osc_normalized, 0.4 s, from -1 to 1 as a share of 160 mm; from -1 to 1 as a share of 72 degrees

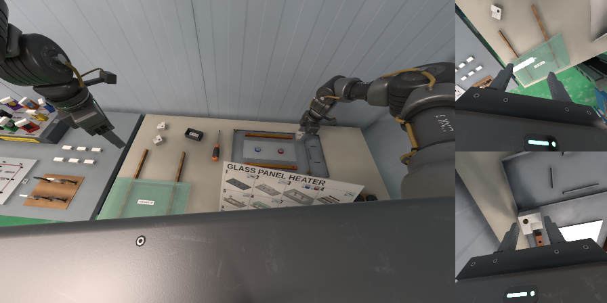R 574 -433 890, 0 1 -100, -99 15 0, 52. L 392 303 1197, 0 0 -100, -79 -62 0, 70. Base. Camera 117 -4 1550, 49 -3 -87, -6 -100 0

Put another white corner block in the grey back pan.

[0.000, 0.000, 0.163, 0.000, 0.000, 0.000, -0.08, 0.000, 0.000, 0.000, 0.000, 0.000, 0.000, -0.27, 0.000, 0.000, 0.000]
